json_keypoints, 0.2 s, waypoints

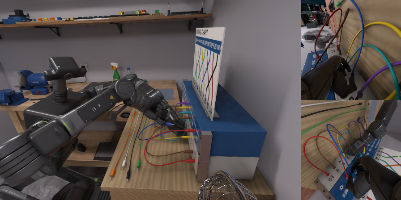R 621 -175 177, 77 -32 -56, 16 94 -30, 1, tips 18 35 106, 20 57 108, 6 45 63, -10 44 55, -22 42 51. L 706 -20 40, 80 7 -59, 3 99 16, 7, tips 18 -31 106, 18 -63 107, 7 -43 70, -10 -41 63, -21 -40 57. Base. Camera 612 -694 513, -9 91 -41, 100 8 -4
{"right": {"points": [528.4, -136.8, 243.7, 619.0, -184.5, 180.2, 622.5, -164.8, 173.8], "thumb": [18.1, 34.9, 106.1], "index": [19.5, 57.1, 108.1], "middle": [6.3, 44.7, 62.7], "ring": [-10.1, 43.5, 55.4], "little": [-21.9, 42.1, 50.7]}, "left": {"points": [609.8, -28.5, 111.2, 706.6, -7.1, 42.4, 705.8, -33.5, 38.2], "thumb": [17.7, -31.5, 105.9], "index": [18.1, -62.9, 107.2], "middle": [6.8, -43.5, 69.8], "ring": [-10.2, -41.1, 62.6], "little": [-21.5, -39.8, 57.1]}, "base": [0.0, 0.0, 0.000]}

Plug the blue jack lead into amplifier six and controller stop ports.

{"right": {"points": [529.0, -136.8, 243.3, 619.6, -184.1, 179.5, 622.8, -165.3, 173.4], "thumb": [18.9, 42.0, 102.3], "index": [20.3, 50.0, 104.0], "middle": [6.3, 44.7, 62.8], "ring": [-10.2, 43.4, 55.6], "little": [-22.2, 42.0, 51.2]}, "left": {"points": [607.8, -28.2, 113.1, 704.8, -3.6, 44.8, 703.7, -36.7, 39.5], "thumb": [17.7, -27.5, 106.9], "index": [17.2, -66.3, 107.1], "middle": [5.8, -43.5, 74.8], "ring": [-10.2, -39.9, 66.0], "little": [-21.5, -38.8, 59.1]}, "base": [-0.2, 0.0, 0.000]}
